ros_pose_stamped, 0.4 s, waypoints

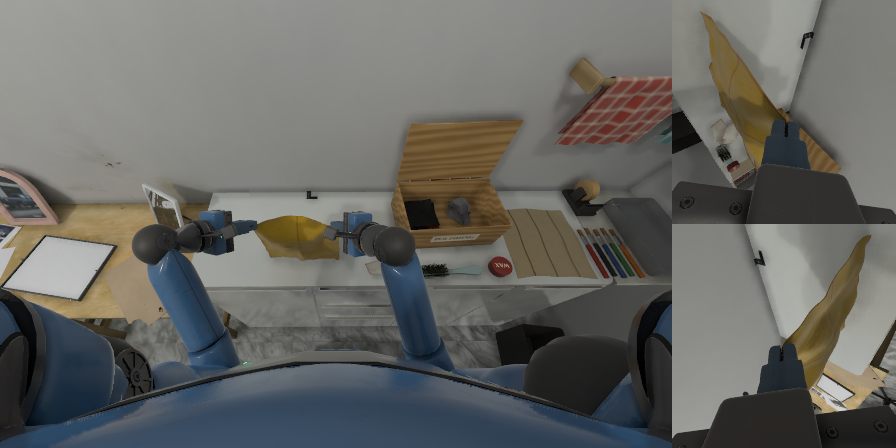R 449 -2 262, 59 47 -65, -74 0 -67, 2. L 451 224 264, 59 -48 -65, 74 -1 67, 1. Base. Head 0 58. Camera 100 0 832, 53 0 -85, 0 -100 0
right_pose: {position: {x: 0.4489, y: -0.0020, z: 0.2625}, orientation: {x: -0.701, y: 0.578, z: -0.086, w: 0.409}}
right_gripper: {position: 0.0019}
left_pose: {position: {x: 0.4508, y: 0.2244, z: 0.2640}, orientation: {x: 0.704, y: 0.574, z: 0.084, w: 0.410}}
left_gripper: {position: 0.0014}
base: {forward: 0.0000, left: 0.0000, turn_left: 0.000}
head: {pan: 0.002, tilt: 1.011}

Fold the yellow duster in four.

right_pose: {position: {x: 0.4370, y: -0.0032, z: 0.2437}, orientation: {x: -0.700, y: 0.582, z: -0.085, w: 0.405}}
right_gripper: {position: 0.0034}
left_pose: {position: {x: 0.4384, y: 0.2265, z: 0.2449}, orientation: {x: 0.703, y: 0.578, z: 0.082, w: 0.406}}
left_gripper: {position: 0.0030}
